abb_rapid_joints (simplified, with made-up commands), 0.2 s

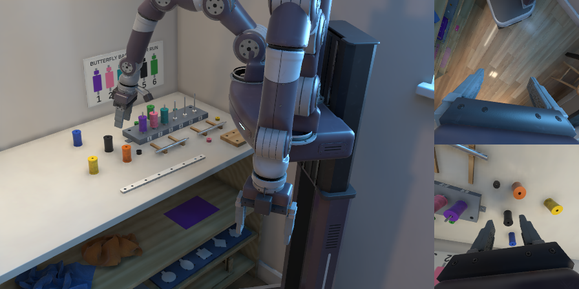R joints 27 43 31 83 -3 10 3, 463 -395 938, 18 -10 -98, 45 89 -1, 53. L joints 60 11 31 127 0 11 -1, 183 403 1038, 0 -1 -100, -87 50 0, 94. Torso joints 848. Base. Camera 471 1184 1704, -19 -85 -48, -98 20 4
T_ROB_R: MoveAbsJ [26.9,43.4,31.4,82.9,-3.2,10.4,2.9], v10, fine, tool0;
T_ROB_R: g_MoveTo 53.5;
T_ROB_L: MoveAbsJ [60.5,11.1,31.2,126.9,0.3,11.5,-0.8], v10, fine, tool0;
T_ROB_L: g_MoveTo 94.0;
Set_torso [847.8];
Set_base [0.0,0.0,0.0];

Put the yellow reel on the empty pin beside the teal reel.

T_ROB_R: MoveAbsJ [20.6,49.4,26.8,76.1,-0.2,19.7,-0.1], v300, fine, tool0;
Set_base [0.1,0.0,0.0];
